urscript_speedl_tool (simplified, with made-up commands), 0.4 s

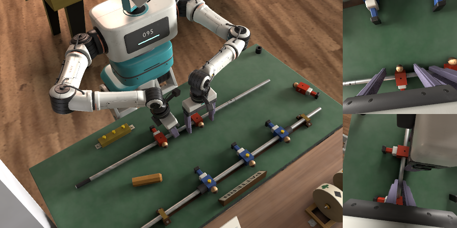R -65 1153 842, 21 97 13, 53 0 -85, 15. L 42 1155 882, 2 100 1, -85 2 -53, 99. Base. Camera 1172, -5 77 63, 100 7 0

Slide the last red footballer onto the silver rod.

right: speedl(in_tool([-0.001, 0.000, 0.001, 0.00, -0.01, 0.00]), a=5)
right: rq_move(255)
left: speedl(in_tool([-0.001, -0.044, -0.051, 0.00, 0.00, 0.00]), a=5)
left: rq_move(58)
set_base([0.000, 0.000, 0.000])
